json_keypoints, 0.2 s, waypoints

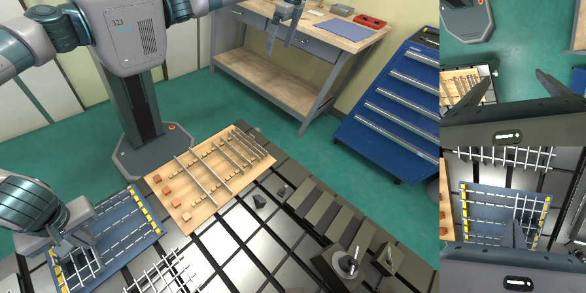R 601 -468 71, 0 0 -100, -4 -100 0, 3. L 480 448 300, 0 0 -100, 0 100 0, 128. Base. Camera 907 -340 662, -42 48 -77, 69 72 8
{"right": {"points": [600.5, -468.2, 191.0, 601.0, -456.7, 71.1, 600.1, -479.3, 71.0]}, "left": {"points": [480.5, 448.3, 420.3, 480.2, 522.3, 300.3, 480.3, 374.3, 300.3]}, "base": [0.0, 0.0, 0.000]}

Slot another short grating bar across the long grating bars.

{"right": {"points": [601.1, -467.3, 185.1, 601.4, -457.1, 65.1, 600.7, -477.1, 65.1]}, "left": {"points": [480.4, 448.4, 420.4, 480.0, 522.3, 300.4, 480.1, 374.3, 300.5]}}
